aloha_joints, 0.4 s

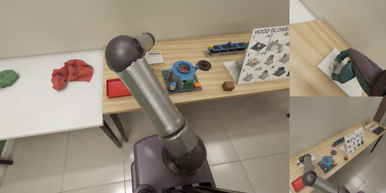R joints -36 52 -46 85 76 33 -57, 680 102 27, 0 0 -100, 98 21 0, 43, tips 15 18 124, 24 76 125, 7 76 125, -10 40 66, -21 39 60. Torso joints 656. Base. Camera 11 146 646, 51 -7 -86, -13 -99 0
[-0.631, 0.908, -0.807, 1.484, 1.334, 0.579, -1.000, 0.45, 0.015, 0.018, 0.124, 0.024, 0.076, 0.125, 0.007, 0.076, 0.125, -0.010, 0.040, 0.066, -0.021, 0.039, 0.060, 0.656, 0.000, 0.000, 0.000]

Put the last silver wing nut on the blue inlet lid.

[-0.630, 0.907, -0.803, 1.488, 1.340, 0.574, -1.008, 0.36, 0.015, 0.022, 0.124, 0.024, 0.072, 0.125, 0.007, 0.071, 0.125, -0.010, 0.041, 0.065, -0.022, 0.039, 0.059, 0.656, 0.000, 0.000, 0.000]
